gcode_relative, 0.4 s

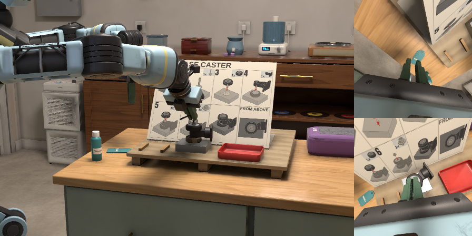R 712 -84 815, 45 47 -76, 72 -69 0, 4. L 560 148 834, 0 -1 -100, 0 -100 1, 13. Base. Camera 248 -1509 1154, 27 94 -23, 96 -28 -1

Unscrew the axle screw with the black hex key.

T1 G91 G1 X2.2 Y-1.7 Z0.1 A0.0 B0.1 C17.2 S0.1
